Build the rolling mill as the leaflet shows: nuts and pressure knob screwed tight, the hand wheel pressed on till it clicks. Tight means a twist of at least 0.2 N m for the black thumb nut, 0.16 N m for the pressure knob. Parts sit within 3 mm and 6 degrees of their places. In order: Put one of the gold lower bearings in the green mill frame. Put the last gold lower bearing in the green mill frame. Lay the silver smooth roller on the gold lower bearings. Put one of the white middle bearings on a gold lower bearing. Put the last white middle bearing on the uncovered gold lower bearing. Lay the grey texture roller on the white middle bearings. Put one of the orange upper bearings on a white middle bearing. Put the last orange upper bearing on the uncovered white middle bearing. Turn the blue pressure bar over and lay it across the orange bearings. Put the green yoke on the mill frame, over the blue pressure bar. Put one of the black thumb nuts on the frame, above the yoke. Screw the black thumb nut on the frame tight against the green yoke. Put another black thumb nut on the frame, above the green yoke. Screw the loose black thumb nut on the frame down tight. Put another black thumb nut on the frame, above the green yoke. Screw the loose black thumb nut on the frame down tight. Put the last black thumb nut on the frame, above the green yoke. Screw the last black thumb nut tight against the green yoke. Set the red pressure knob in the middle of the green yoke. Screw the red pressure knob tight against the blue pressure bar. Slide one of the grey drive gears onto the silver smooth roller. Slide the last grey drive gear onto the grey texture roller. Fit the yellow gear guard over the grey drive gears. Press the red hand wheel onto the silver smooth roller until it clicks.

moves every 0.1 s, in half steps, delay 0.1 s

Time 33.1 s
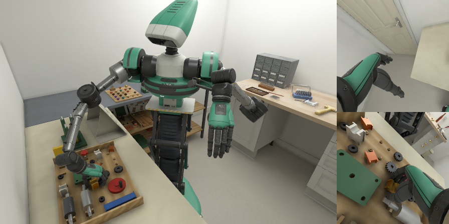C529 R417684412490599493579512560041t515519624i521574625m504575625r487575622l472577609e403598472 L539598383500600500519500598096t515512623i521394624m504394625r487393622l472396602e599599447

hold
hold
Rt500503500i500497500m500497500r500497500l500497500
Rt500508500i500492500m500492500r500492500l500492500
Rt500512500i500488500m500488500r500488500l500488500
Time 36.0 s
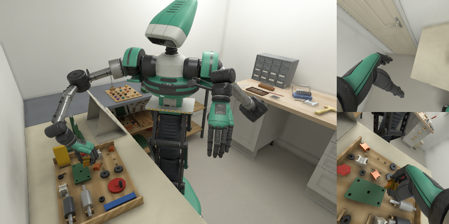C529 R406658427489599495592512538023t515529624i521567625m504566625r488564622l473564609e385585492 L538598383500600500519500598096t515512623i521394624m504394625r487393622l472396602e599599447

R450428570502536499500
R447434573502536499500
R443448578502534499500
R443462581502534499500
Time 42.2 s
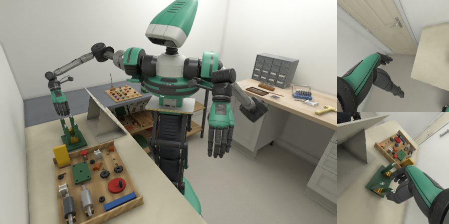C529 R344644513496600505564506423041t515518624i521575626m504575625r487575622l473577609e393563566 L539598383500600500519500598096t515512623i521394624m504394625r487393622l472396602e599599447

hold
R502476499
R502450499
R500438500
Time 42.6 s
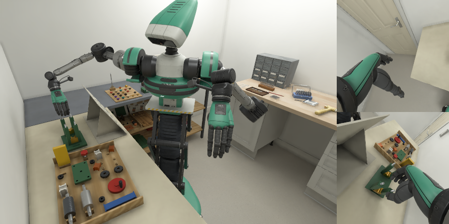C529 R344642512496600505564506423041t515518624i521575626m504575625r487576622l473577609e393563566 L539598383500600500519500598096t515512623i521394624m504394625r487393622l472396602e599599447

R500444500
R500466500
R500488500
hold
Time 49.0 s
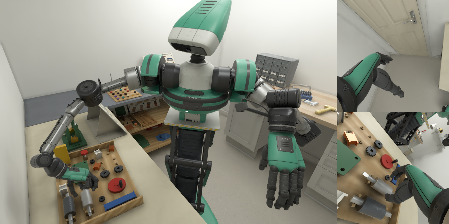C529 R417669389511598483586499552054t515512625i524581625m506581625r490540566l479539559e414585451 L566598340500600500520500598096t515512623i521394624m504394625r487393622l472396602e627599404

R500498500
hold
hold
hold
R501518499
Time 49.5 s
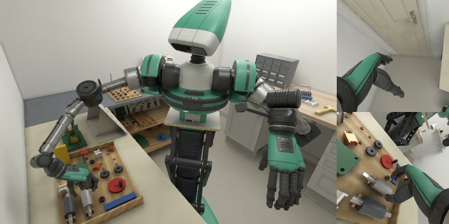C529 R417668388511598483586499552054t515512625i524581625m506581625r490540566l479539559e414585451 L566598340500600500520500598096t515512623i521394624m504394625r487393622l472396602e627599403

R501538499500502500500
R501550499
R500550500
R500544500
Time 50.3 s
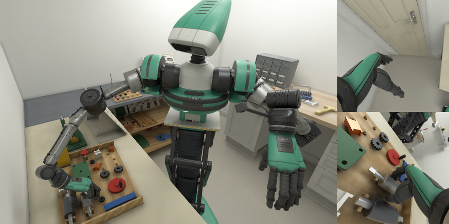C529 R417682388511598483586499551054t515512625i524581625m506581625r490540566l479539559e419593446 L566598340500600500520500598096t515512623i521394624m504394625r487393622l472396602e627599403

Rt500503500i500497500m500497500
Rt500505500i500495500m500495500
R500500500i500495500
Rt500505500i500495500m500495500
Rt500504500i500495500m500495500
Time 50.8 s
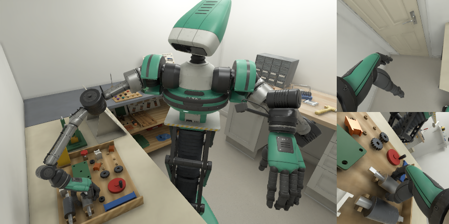C529 R417682388511598483586499551046t515516625i524577625m506577625r490540566l479539559e419593446 L566598340500600500520500598096t515512623i521394624m504394625r487393622l472396602e627599403

Rt500504500i500495500m500495500
Rt500505500i500499500m501500500
Rt500509498i500496499m500496499r500500499
Rt502525493i499488497m500488496r500500497l500500498
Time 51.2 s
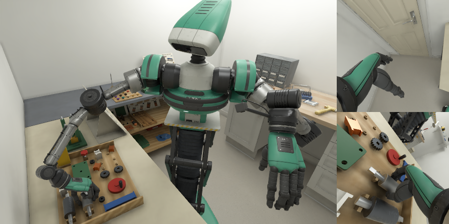C529 R417682388511598483586499551039t515520625i524573626m506574626r490540566l479539559e419593446 L566598340500600500520500598096t515512623i521394624m504394625r487393622l472396602e628599403

Rt504538485i498480494m499480492
Rt504541483i497478493m499479491r500500497l500500497
Rt504541483i497477493m499478491r500500497
R501498501m499478492r500500497l501501498
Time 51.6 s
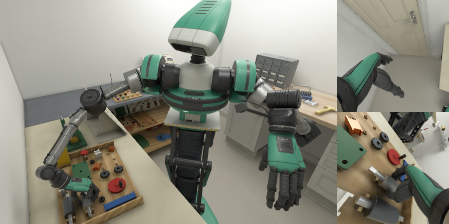C529 R417682388511598483586499551035t515522624i523572625m506573625r490540563l479540557e419593446 L566598340500600500520500598096t515512623i521394624m504394625r487393622l472396602e627599403

Rt505541483r500500497l501501498
Rr500500497l500501498
hold
Rt505542482r500501497l500500498
R500490500
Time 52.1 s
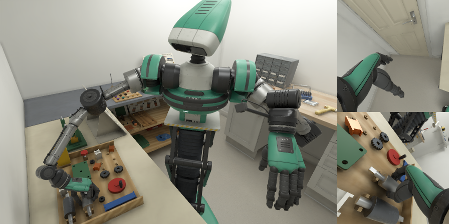C529 R417682388511598483586499551035t515522624i523571625m506572625r490540559l479541554e419593446 L566598340500600500520500598096t515512623i521394624m504394625r487393622l472396602e627599403

R500478500l500501498
R500454500
R500434500r499501499l500501499
R501440501e481468517
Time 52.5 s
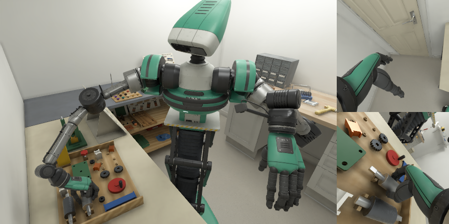C529 R417679388511598483586499551035t516522624i523572625m506572625r490541557l478541552e417591448 L566598340500600500520500598096t515512623i521394624m504394625r487393622l472396602e628599403

R501466501e491482505
Rt503542482r500502499e497494500
hold
hold
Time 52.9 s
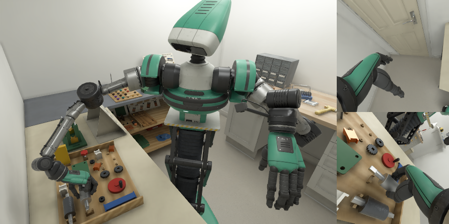C529 R417672388511598483586499551035t516522624i523572625m506572625r490542556l478542551e415587450 L566598340500600500520500598096t515512623i521394624m504394625r487393622l472396602e628599403

R501492501
R503486503
R501454501
R501418501
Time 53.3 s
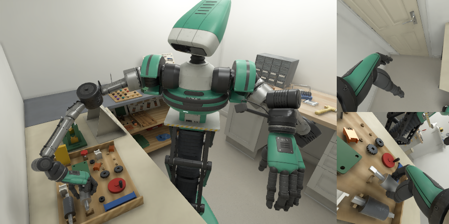C529 R417672388511598483586499551035t516522624i523572625m506572625r490543555l478542551e415587450 L566598340500600500520500598096t515512623i521394624m504394625r487393622l472396602e627599403

R500398500
R501396501e484460527
R501396501e487462522
R501398501e490468519
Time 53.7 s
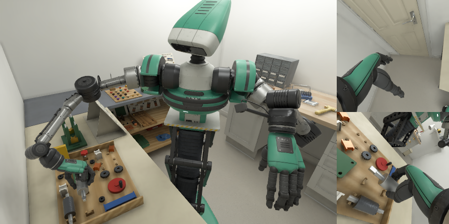C529 R417654388511598482586499551035t516522624i523572625m506572625r490543555l478542551e411580456 L566598340500600500520500598096t515512623i521394624m504394625r487393622l472396602e627599403

R501398501e492472515
R501406501e495476512
R501436501t502542482e497484505
Re500492503
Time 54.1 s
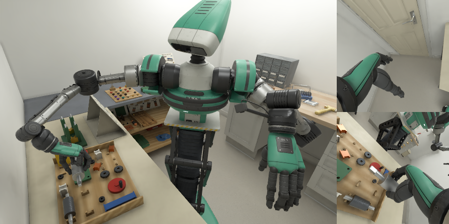C529 R417635388511598483586500551035t516522624i523572625m506572625r490543555l478542551e409574460 L566598340500600500520500598096t515512623i521394624m504394625r487393622l472396602e628599403

hold
hold
hold
B498498500
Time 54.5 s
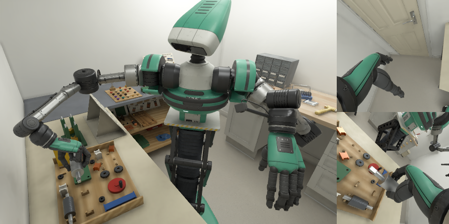C529 R417632388511598483586499551035t515522624i523572625m506572625r490543555l478542551e409573460 L566598340500600500520500598096t515512623i521394624m504394625r487393622l472396602e628599404

B495495500
B491491500
B487487500
B483482500
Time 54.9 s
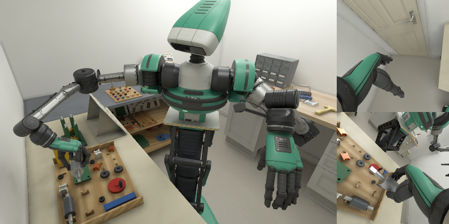C529 R416632390511598483586499551035t515522624i523572625m506572625r490543555l478542551e408573462 L565598342500600500520500598096t515512623i521394624m504394625r487393622l472396602e626599406

B479478500
B476475501
B474473501
B471470500
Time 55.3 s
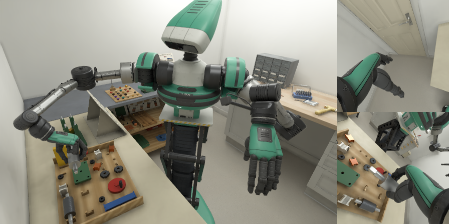C529 R408632400511598483586499551035t515522624i523572625m506572625r490543555l478542551e401573472 L558598352500600500520500598096t515512623i521394624m504394625r487393622l472396602e619599416

B468468500
B466466500
B465464500
Rt502541483 B464462500
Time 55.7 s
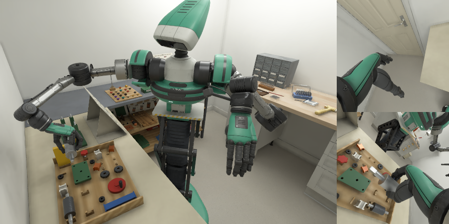C529 R398632415511598483586499551035t515522624i523572625m506572625r490543555l478542551e390573487 L547598367500600500520500598096t515512623i521394624m504394625r487393622l472396602e609599431

B463462501
B463462501
B463463501
B464463500
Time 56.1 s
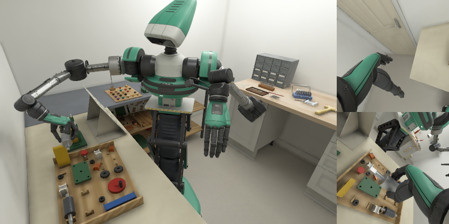C529 R385632433511598483586499551035t515522624i523572625m506572625r490543555l478542551e378573505 L535598386500600500520500598096t515512623i521394624m504394625r487393622l472396602e596599449

B465464500
B467466500
B469468501
B471470500
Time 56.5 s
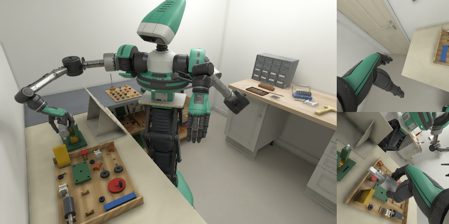C529 R373632451511598483586499551035t515522624i523572625m506572625r490543555l478542551e366573522 L523598403500600500520500598096t515512623i521394624m504394625r487393622l472396602e584599467

B474473500
B477476500
R504492499 B480479501
B483483500
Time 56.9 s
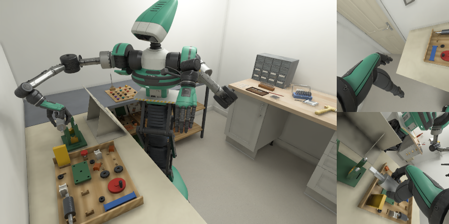C529 R364632464511598483586499551035t515522624i523572625m506572625r490543555l478542551e356573535 L513598417500600500519500598096t515512623i521394624m504394625r487393622l472396602e575599480

B487487500
B491491500
B495495500
hold
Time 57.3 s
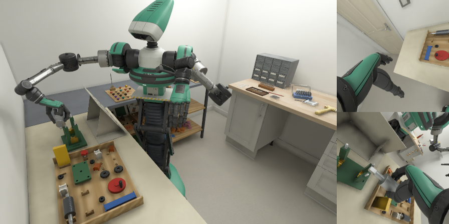C529 R359632470511598483586499551035t515522624i523572625m506572625r490543555l478542551e352573542 L509598424500600500519500598096t515512623i521394624m504394625r487393622l472396602e570599487

hold
hold
hold
hold
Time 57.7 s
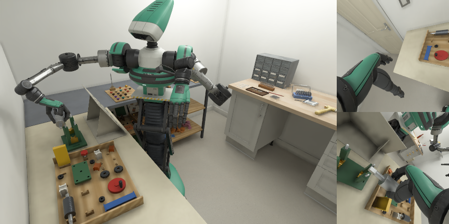C529 R359632470511598483586499551035t515522624i523572625m506572625r490543555l478542551e351573542 L509598423500600500519500598096t515512623i521394624m504394625r487393622l472396602e570599487

hold
hold
hold
hold
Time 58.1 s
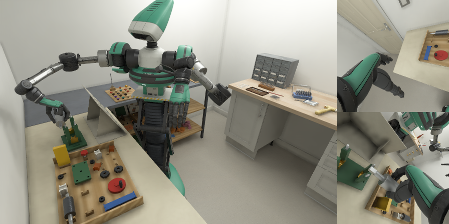C529 R359632471511598483586499551035t515522624i523572625m506572625r490543555l478542551e351573542 L508598424500600500519500598096t515512623i521394624m504394625r487393622l472396602e570599487

R490506546500494503500
R479520591498488504500
R470530617498486504500
R472528613498486504500
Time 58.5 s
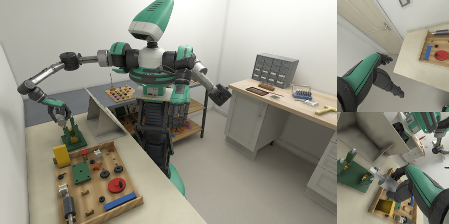C529 R357635479510598483584501555035t514522624i523572625m506572625r490543555l478542551e350573550 L509598423500600500519500598096t515512623i521394624m504394625r487393622l472396602e570599487

R477530601498488504500
R484530578500490503500
R492518545
R498504515
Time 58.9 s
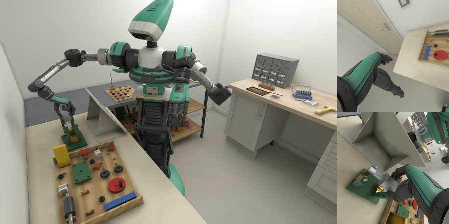C529 R351643500509598482579504562035t514522624i523572625m506572625r490543555l478542551e349573567 L508598424500600500519500598096t515512623i521394624m504394625r487393622l472396602e570599487

hold
hold
hold
hold
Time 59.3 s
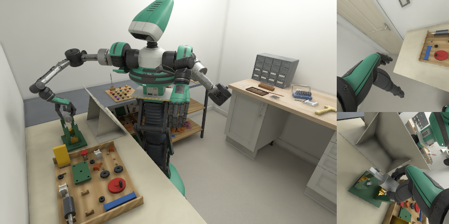C529 R351644501509598483578503562035t514522624i523572625m506572625r490543555l478542551e349573568 L509598423500600500519500598096t515512623i521394624m504394625r487393622l472396602e570599487

hold
R503490503
hold
hold
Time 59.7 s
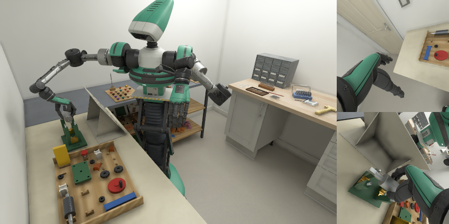C529 R351644502509598483578503562035t514522624i523572625m506572625r490543555l478542551e349573568 L509598424500600500519500598096t515512623i521394624m504394625r487393622l472396602e570599487

hold
R503504503503504500500
R501520504507508499500
R501538501508508501500
R501548499507502502500
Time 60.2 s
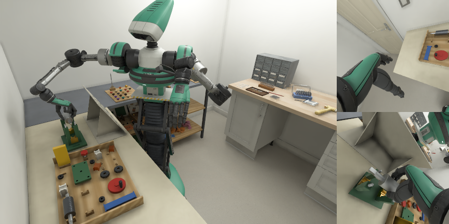C529 R351648502509599486580501559035t514522624i523572625m506572625r490543555l478542551e349573567 L509598424500600500519500598096t515512623i521394624m504394625r487393622l472396602e570599487

R503554500507500505500
R503554500507500505500t504542482i499479494
R503554500508500506500
R503550500505500506500
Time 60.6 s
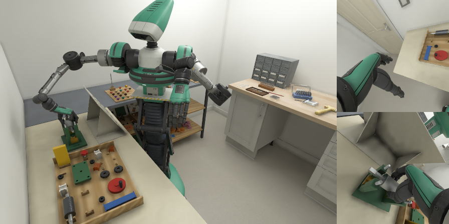C529 R351661502507599491581500559035t514522624i524571625m506572625r490543555l478542551e349576561 L509598424500600500519500598096t515512623i521394624m504394625r487393622l472396602e570599487

R501534501
R501516501501500501500
R504506502
R504502499
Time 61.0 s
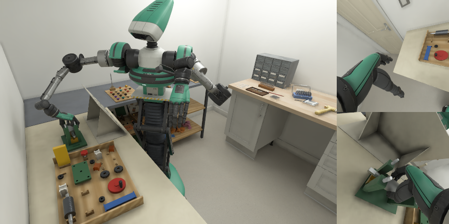C529 R351669502505600493581500559035t514522624i525571625m506572625r490543555l478542551e349579557 L508598424500600500519500598096t515512623i521394624m504394625r487393622l472396602e570599487

R506498495e499494490
R507494493
R508492491499500501500
R509492489t505542483m499478491
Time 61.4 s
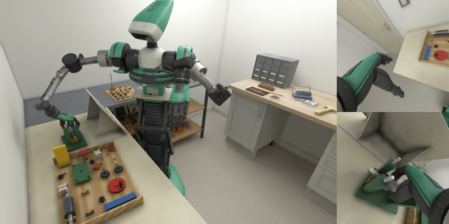C529 R351670502505600493581500559035t514522624i525571625m506572625r490543555l479542551e349578556 L508598424500600500519500598096t515512623i521394624m504394625r487393622l472396602e570599487

R509492489497500500500
R509494492496500498500
R507498493496500498500
R504500496496502498500
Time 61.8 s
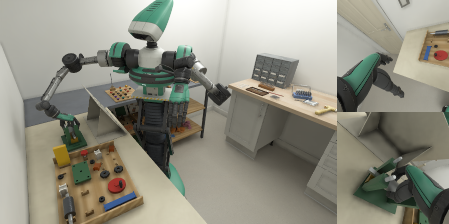C529 R352670502507599489581501559035t514522624i525571625m506572625r490543555l479542551e349578556 L508598424500600500519500598096t515512623i521394624m504394625r487393622l472396602e570599487

R504504499496502498500t506542482
R503506500497500497500
R501508501496500496500
R499506501495500497500
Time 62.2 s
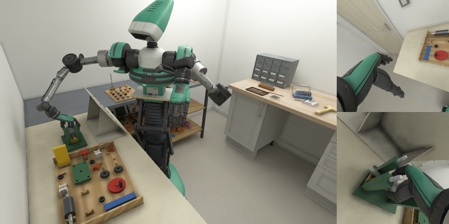C529 R352673502510598486581500559035t516522625i525572625m506572625r490543555l478542551e349579557 L509598424500600500519500598096t515512623i521394624m504394625r487393622l472396602e570599487

R498502504
R500500506
R501496504500500500500
hold
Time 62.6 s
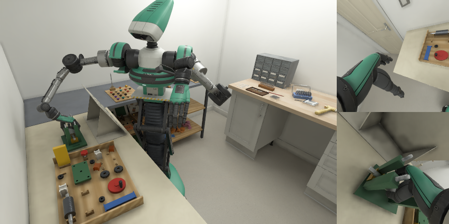C529 R351675502511598484581501559035t516522625i525571625m506572625r490543556l478542551e349580557 L509598423500600500519500598096t515512623i521394624m504394625r487393622l472396602e570599487

hold
R503498503t501523494i498489498m500489497
Rt501500500i500499500m500499500
Rt500499500i500501500m500501500
Rt500499500i500502500m500502500
Ri500503500m500503500
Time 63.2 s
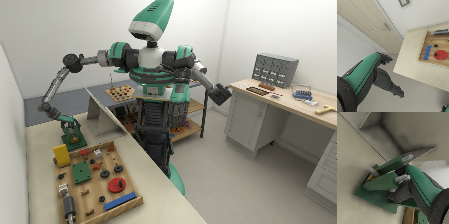C529 R352674502511598483581500559039t516518625i525572626m506572625r490543556l478542551e349580557 L509598424500600500519500598096t515512623i521394624m504394625r487393622l472396602e570599487

Rt500500499i500503500m500503500
R500500500t500493499i500508500m500508500r500498504l501498502
Rt499492499l501497503
Rt499495500i499504500m500504500r500498507l500498505
